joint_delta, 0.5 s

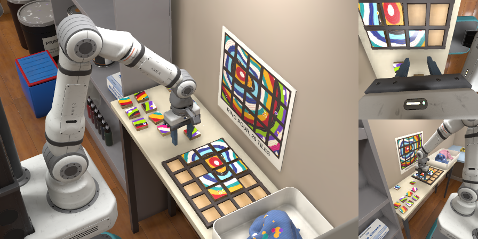R joints 5 9 128 -1 44 82, 438 -36 867, 0 -1 -100, -100 -6 0, 47. Torso joints 372. Camera -172 -1079 2057, 37 64 -68, 87 -50 0

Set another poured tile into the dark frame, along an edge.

R300520482507497660500
